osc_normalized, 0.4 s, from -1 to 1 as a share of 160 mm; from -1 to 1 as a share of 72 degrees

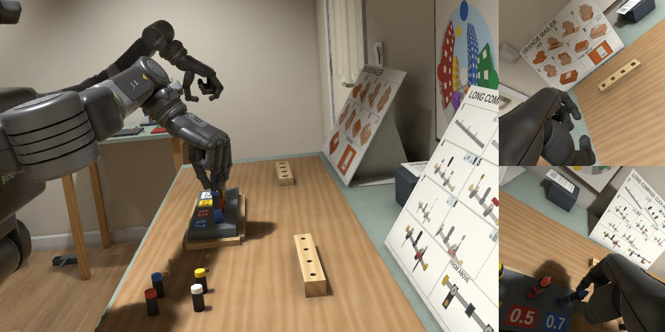R 492 -90 122, 0 1 -100, 97 -24 -1, 3, tips 14 34 124, 16 59 125, 7 45 63, -10 43 56, -22 41 51. L 444 418 214, 0 0 -100, -100 0 0, 15, tips 17 -26 107, 17 -68 108, 6 -43 74, -9 -40 66, -21 -39 59. Base. Camera 581 -996 371, -2 97 -24, 100 0 -10

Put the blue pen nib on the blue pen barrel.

[-0.007, 0.006, -0.004, -0.006, 0.002, -0.680, 1.00, 0.000, 0.000, 0.000, 0.000, 0.000, 0.000, 0.000, 0.000, 0.000, 0.000, 0.000, 0.000, 0.000, 0.000, 0.000, 0.003, 0.002, -0.002, 0.000, 0.000, 0.000, 0.70, 0.000, 0.000, 0.000, 0.000, 0.000, 0.000, 0.000, 0.000, 0.000, 0.000, 0.000, 0.000, 0.000, 0.000, 0.000, 0.000, 0.000, 0.000]
